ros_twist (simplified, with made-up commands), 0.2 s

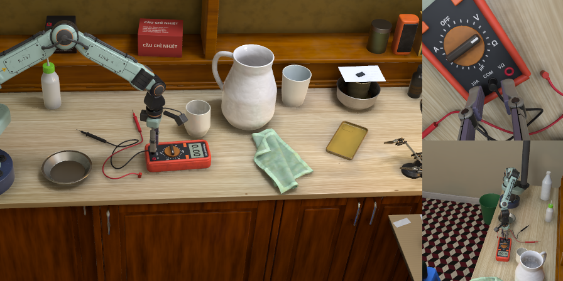R 428 207 75, 0 0 -100, 8 -100 0, 20. Camera 893 -1232 1368, -16 75 -64, 97 25 5

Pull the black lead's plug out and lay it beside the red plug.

twist: {linear: {x: -0.004, y: -0.002, z: -0.057}, angular: {x: 0.00, y: 0.00, z: 0.00}}
gripper: {position: 0.020}
